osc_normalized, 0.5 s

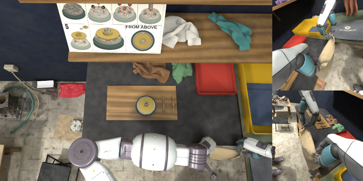R 511 -170 164, -27 -5 -96, 56 81 -20, 0, tips 22 54 150, 31 71 154, 6 68 152. L 473 42 169, -26 -6 -96, -81 56 19, 0, tips 22 -56 150, 30 -68 153, 6 -69 152. Base. Camera 458 383 1209, 25 5 -97, 19 -98 0

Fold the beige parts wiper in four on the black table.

[0.396, 0.083, -0.094, 0.032, -0.149, 0.003, 1.00, 0.000, 0.000, 0.000, 0.000, 0.000, 0.000, 0.000, 0.000, 0.000, 0.402, 0.076, -0.094, 0.037, -0.149, -0.006, 1.00, 0.000, 0.000, 0.000, 0.000, 0.000, 0.000, 0.000, 0.000, 0.000, 0.000, 0.000, 0.000]
